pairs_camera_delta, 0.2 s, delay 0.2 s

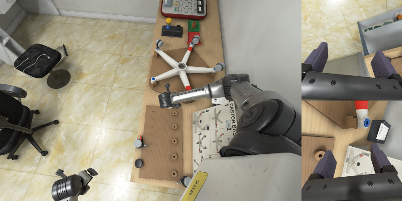R 186 3 876, 61 1 79, 66 -56 -50, 74. L -317 399 682, 0 41 91, 62 -72 32, 94. Base. Head -52 66. Camera 952, 0 -41 -91

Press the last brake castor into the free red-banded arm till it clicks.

R: position x=-86 y=+76 z=-18 rotation rx=-18.4 ry=-2.0 rz=-16.9 | L: position x=+0 y=+0 z=+0 | base forward=+0 left=+0 turn_left=+0.0
